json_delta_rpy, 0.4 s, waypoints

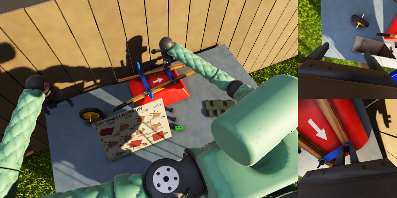R 839 -68 161, 0 0 -100, 95 -32 0, 15. L 628 602 403, 0 0 -100, 0 -100 0, 110. Base. Camera -5 283 1303, 49 -11 -87, -35 -93 -8

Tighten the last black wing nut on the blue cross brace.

{"right": {"position": {"x": -1.0, "y": 1.4, "z": -0.4}, "rotation": {"roll": 0.3, "pitch": 0.1, "yaw": -0.5}, "grip": 0.38}, "left": {"position": {"x": -0.3, "y": -0.1, "z": 0.2}, "rotation": {"roll": 0.1, "pitch": -0.1, "yaw": 0.0}}, "base": {"forward": -0.1, "left": 0.1, "turn_left": 0.0}}
